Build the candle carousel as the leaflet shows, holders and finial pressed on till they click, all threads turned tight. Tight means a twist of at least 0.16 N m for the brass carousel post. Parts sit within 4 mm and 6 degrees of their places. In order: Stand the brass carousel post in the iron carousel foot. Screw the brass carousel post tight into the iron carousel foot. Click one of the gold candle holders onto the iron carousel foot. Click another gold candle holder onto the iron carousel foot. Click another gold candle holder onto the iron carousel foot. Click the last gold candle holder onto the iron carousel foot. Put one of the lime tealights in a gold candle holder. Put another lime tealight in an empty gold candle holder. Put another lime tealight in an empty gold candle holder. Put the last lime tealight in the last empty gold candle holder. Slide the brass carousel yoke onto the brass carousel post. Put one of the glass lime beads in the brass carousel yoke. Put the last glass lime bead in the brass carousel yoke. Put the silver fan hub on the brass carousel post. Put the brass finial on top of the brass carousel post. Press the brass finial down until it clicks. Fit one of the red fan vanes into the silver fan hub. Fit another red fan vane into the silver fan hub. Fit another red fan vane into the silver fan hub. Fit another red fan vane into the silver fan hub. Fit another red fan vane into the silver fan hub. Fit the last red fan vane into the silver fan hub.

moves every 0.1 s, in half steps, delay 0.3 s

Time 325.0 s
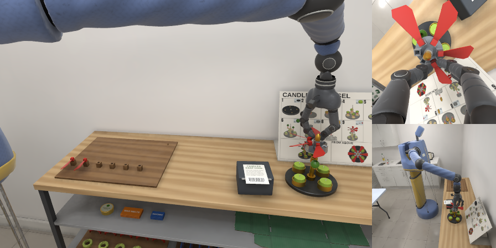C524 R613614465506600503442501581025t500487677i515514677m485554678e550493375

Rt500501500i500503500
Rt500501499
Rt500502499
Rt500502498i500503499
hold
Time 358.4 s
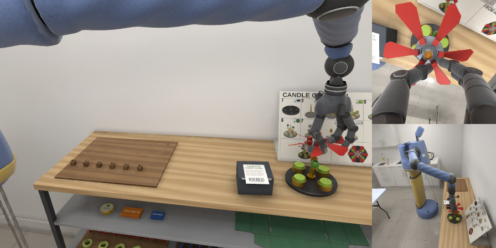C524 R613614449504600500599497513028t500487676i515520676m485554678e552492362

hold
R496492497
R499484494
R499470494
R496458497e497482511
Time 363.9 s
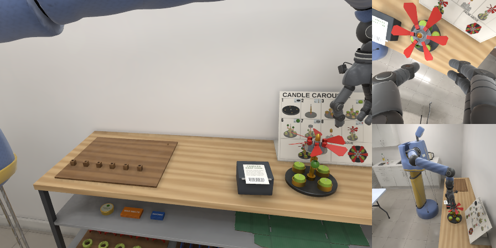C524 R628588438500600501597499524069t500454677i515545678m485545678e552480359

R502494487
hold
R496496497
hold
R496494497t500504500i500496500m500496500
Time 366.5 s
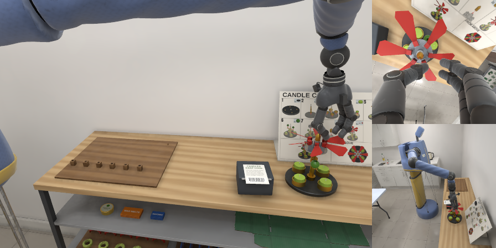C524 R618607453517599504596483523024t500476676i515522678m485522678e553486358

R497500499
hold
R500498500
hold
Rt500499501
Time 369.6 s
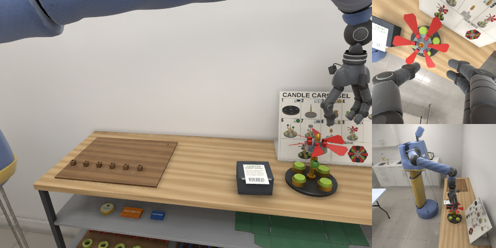C524 R625589445501600501597499523068t500454676i515544678m485544678e552480362

R513490474e496500523
R503492489e497508524
Re498514522
R495498496
hold
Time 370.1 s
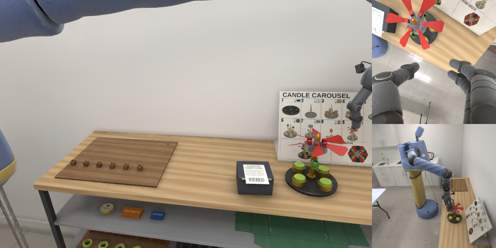C524 R633586433500600500597500524070t500453676i515545678m485545678e552479360

hold
hold
hold
hold
hold
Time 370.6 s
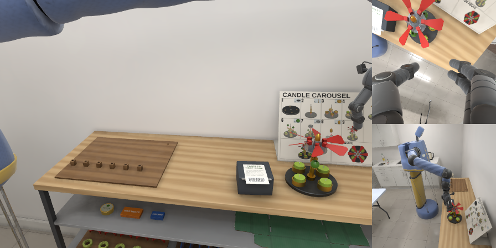C524 R633587432500600500597500524070t500453676i515545678m485545678e552479359

hold
hold
hold
hold
hold
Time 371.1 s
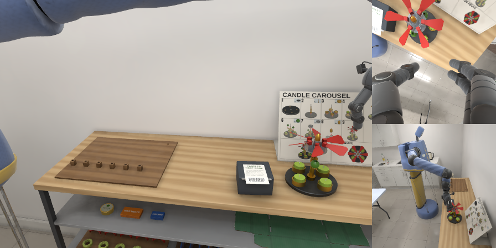C524 R633587432500600500597500524070t500453676i515545678m485545678e552479359

hold
hold
hold
hold
hold
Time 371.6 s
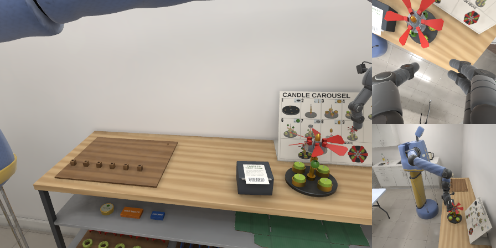C524 R633587432500600500597500524070t500453676i515545678m485545678e552479359

done
